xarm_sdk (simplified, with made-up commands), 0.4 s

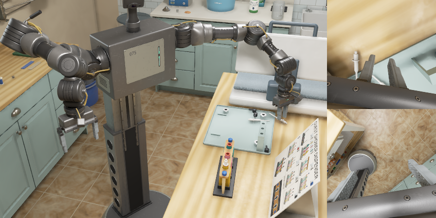R 417 -476 407, 0 0 -100, 0 -100 0, 110. L 474 611 95, 7 -2 -100, -9 -100 1, 28. Base. Camera 1488 -884 1230, -69 50 -53, 60 80 -3
right.set_servo_cartesian([417.2, -475.8, 407.3, -180.0, 0.0, 0.0])
right.set_gripper_position(850)
left.set_servo_cartesian([474.0, 610.7, 95.1, 179.3, -4.3, -5.2])
left.set_gripper_position(220)
base.move(0.0, 0.0, 0.0)

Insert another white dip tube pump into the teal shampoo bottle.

right.set_servo_cartesian([417.7, -476.0, 407.4, -180.0, 0.0, 0.0])
left.set_servo_cartesian([455.6, 680.4, 70.8, 179.8, 5.2, 3.6])
